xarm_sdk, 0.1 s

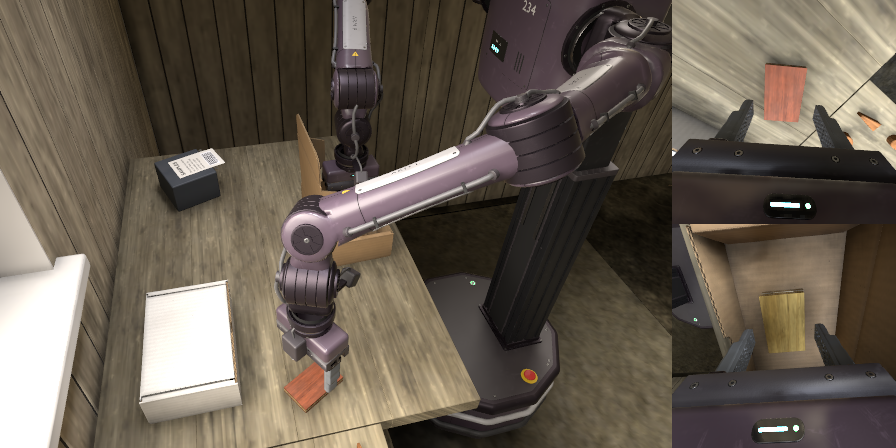R 443 3 860, 1 0 -100, 100 3 1, 72. L 605 372 861, 0 0 -100, -50 86 0, 72. Base. Camera 686 805 1565, -19 -72 -67, -97 25 1
right.set_servo_cartesian([442.9, 2.7, 860.3, 179.6, 0.0, 91.6])
right.set_gripper_position(555)
left.set_servo_cartesian([605.0, 371.6, 860.7, -180.0, 0.1, -149.9])
left.set_gripper_position(555)
base.move(0.0, 0.0, 0.0)

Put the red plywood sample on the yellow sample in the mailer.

right.set_servo_cartesian([428.6, -10.6, 899.7, 179.6, 0.1, 91.6])
left.set_servo_cartesian([604.4, 371.0, 857.8, -180.1, 0.2, -149.9])
base.move(-0.1, 0.0, 0.0)
